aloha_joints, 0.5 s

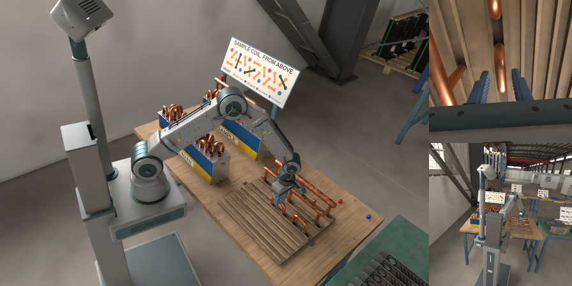R joints 15 47 -13 94 14 41 44, 564 -223 61, -1 0 -100, -98 -20 1, 34. Torso joints 536. Base. Camera -142 -850 1097, 38 67 -64, 89 -45 6
[0.262, 0.821, -0.220, 1.640, 0.241, 0.719, 0.773, 0.31, 0.536, 0.000, 0.000, 0.000]

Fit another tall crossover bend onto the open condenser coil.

[0.259, 0.811, -0.223, 1.640, 0.239, 0.730, 0.776, 0.00, 0.536, 0.000, 0.000, 0.000]
